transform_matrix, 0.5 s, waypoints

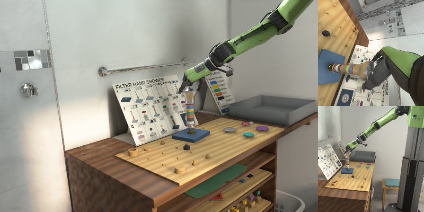R 401 -575 228, 4 -66 -75, 100 6 0, 53, tips 15 0 125, 15 93 125, 7 43 74, -10 40 66. Base. Camera 877 575 427, -27 -94 -21, -96 29 -6
matrix: -0.045 0.998 0.041 0.401 0.746 0.061 -0.663 -0.575 -0.664 0.000 -0.748 0.228; gripper: 0.053; thumb: 0.015 0.000 0.125; index: 0.015 0.093 0.125; middle: 0.007 0.043 0.074; ring: -0.010 0.040 0.066
base: 0.000 0.000 0.000

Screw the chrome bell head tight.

matrix: -0.042 0.998 0.038 0.400 0.748 0.057 -0.662 -0.575 -0.663 0.001 -0.749 0.228; gripper: 0.042; thumb: 0.015 0.009 0.125; index: 0.015 0.087 0.125; middle: 0.007 0.044 0.073
